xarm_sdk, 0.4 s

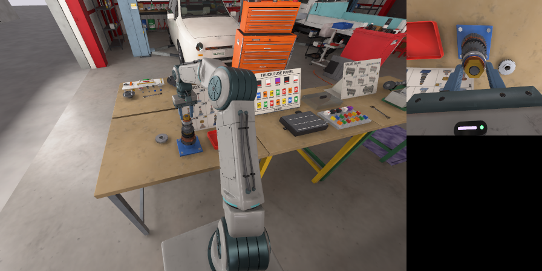R 646 -6 236, 0 0 -100, -6 100 0, 44. Camera 1 123 722, 68 -24 -69, -33 -95 0
arm.set_servo_cartesian([646.0, -6.4, 235.8, 179.8, 0.0, -176.3])
arm.set_gripper_position(342)

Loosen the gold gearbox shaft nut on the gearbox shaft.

arm.set_servo_cartesian([645.6, -6.3, 235.2, 179.8, 0.0, -226.3])
